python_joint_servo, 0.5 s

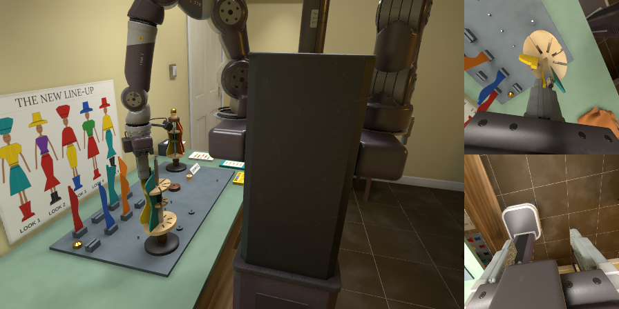R joints 21 0 39 119 0 22 -21, 303 -279 350, 0 0 -100, 0 -100 0, 94. L joints 117 12 47 110 2 12 16, -63 431 275, 1 -1 -100, -71 -71 0, 3. Torso joints 887. Base. Camera -712 -6 621, 90 24 -35, 26 -96 2
right.servo_j([0.359, -0.006, 0.685, 2.075, 0.002, 0.390, -0.361])
right.gripper.move(0.094)
left.servo_j([2.046, 0.207, 0.822, 1.915, 0.026, 0.211, 0.287])
left.gripper.move(0.003)
torso.move(0.887)
base.move(0.000, 0.000, 0.000)

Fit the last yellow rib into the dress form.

right.servo_j([0.358, -0.007, 0.685, 2.075, 0.001, 0.389, -0.359])
left.servo_j([2.046, 0.228, 0.835, 1.902, 0.031, 0.188, 0.281])
left.gripper.move(0.000)
